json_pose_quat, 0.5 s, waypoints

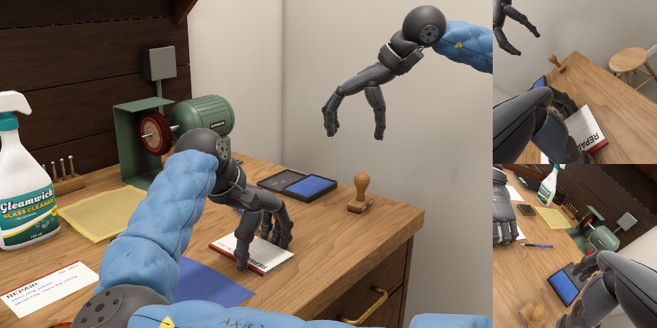R 559 -300 155, 0 0 -100, 94 34 0, 73, tips 16 2 124, 28 91 124, 6 91 125, -17 92 121. L 554 -22 16, 1 -1 -100, 1 100 -1, 72, tips 16 -2 124, 28 -90 125, 6 -92 124, -16 -89 121. Camera 108 478 424, 65 -68 -36, -73 -69 -2
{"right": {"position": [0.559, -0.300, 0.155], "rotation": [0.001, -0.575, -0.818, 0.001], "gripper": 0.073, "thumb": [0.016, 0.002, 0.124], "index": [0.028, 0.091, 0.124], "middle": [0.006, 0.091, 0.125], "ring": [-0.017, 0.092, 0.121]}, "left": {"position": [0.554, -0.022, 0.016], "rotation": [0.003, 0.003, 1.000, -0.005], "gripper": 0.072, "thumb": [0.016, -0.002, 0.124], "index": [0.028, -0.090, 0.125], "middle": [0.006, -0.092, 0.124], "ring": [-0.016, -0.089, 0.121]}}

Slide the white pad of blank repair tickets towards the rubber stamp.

{"right": {"position": [0.559, -0.299, 0.154], "rotation": [0.000, -0.575, -0.818, 0.001], "thumb": [0.017, 0.002, 0.124], "index": [0.028, 0.091, 0.125], "middle": [0.006, 0.091, 0.124]}, "left": {"position": [0.503, -0.046, 0.016], "rotation": [0.003, 0.000, 1.000, -0.009], "gripper": 0.056, "thumb": [0.017, -0.009, 0.124], "index": [0.028, -0.085, 0.125], "middle": [0.006, -0.089, 0.124], "ring": [-0.016, -0.085, 0.121]}}
